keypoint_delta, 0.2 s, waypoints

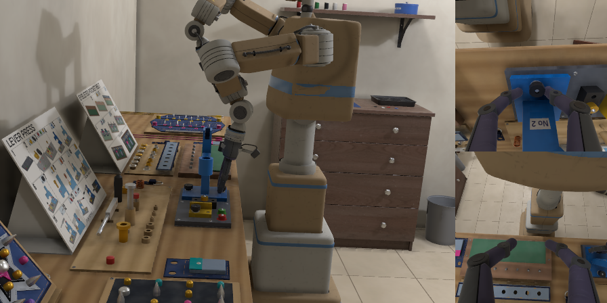R 14 282 1976, 51 86 3, 3 1 -100, 47, tips 0 -33 146, 0 32 146. L 7 523 1663, -21 98 -1, 3 -1 -100, 34, tips 0 29 147, 0 -22 147. Base. Camera 562, 1 24 97, 100 -5 0

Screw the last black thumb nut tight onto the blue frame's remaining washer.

R498501499500499505501499496t500500500i500500500 L490501478500500507501499496t500494498i500500500 B500500500
